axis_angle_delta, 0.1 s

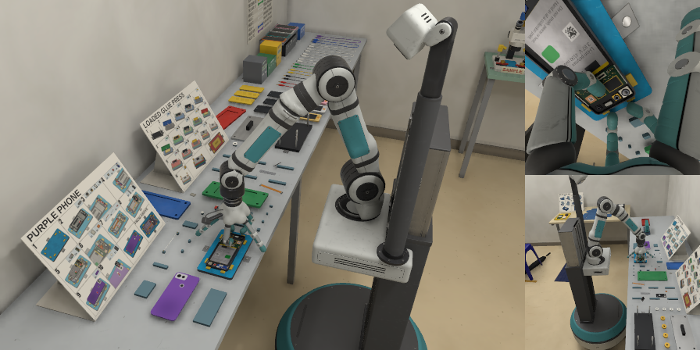R 434 139 13, 0 -1 -100, -4 -100 1, 43, tips 0 -29 131, 113 -36 129, 18 24 133, -18 24 132, -113 -37 129. Base. Camera 33 1184 1033, 23 -79 -57, -96 -29 1

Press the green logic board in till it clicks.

position: -0.2 0.0 -1.4; rotation: -0.77 -0.55 0.31 0.1; gripper: 4.4; thumb: 0.0 0.0 0.2; index: 0.0 0.0 0.0; middle: 0.0 -0.1 0.0; ring: 0.0 0.0 0.0; little: 0.0 0.0 0.0
base: 0.0 0.0 0.0
